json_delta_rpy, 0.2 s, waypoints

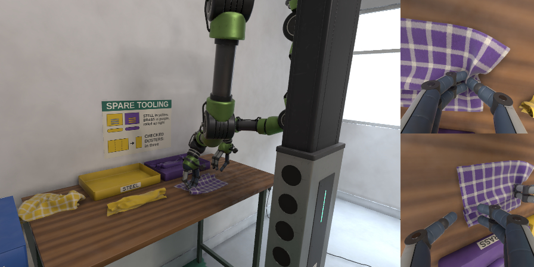R 401 -120 903, 0 41 -91, 0 91 41, 34, tips 0 -26 145, 12 25 146, -12 25 146. L 390 87 859, 0 0 -100, -8 100 0, 0, tips 0 6 146, 12 -8 147, -12 -7 146. Base. Camera -430 777 1344, 73 -66 -21, -66 -75 4

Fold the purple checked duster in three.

{"right": {"position": {"x": 0.1, "y": 0.1, "z": 0.0}, "thumb": {"thumb_x": 0.0, "thumb_y": 0.1, "thumb_z": 0.0}, "index": {"index_x": 0.0, "index_y": -0.2, "index_z": 0.0}, "middle": {"middle_x": 0.0, "middle_y": 0.9, "middle_z": -0.1}}, "left": {"position": {"x": -0.5, "y": 0.5, "z": 2.5}, "rotation": {"roll": -2.8, "pitch": 0.0, "yaw": 0.0}, "thumb": {"thumb_x": 0.0, "thumb_y": -25.9, "thumb_z": -15.5}, "index": {"index_x": 0.0, "index_y": 20.9, "index_z": -10.5}, "middle": {"middle_x": 0.0, "middle_y": 18.8, "middle_z": -9.7}}, "base": {"forward": 0.0, "left": -0.1, "turn_left": 0.0}}
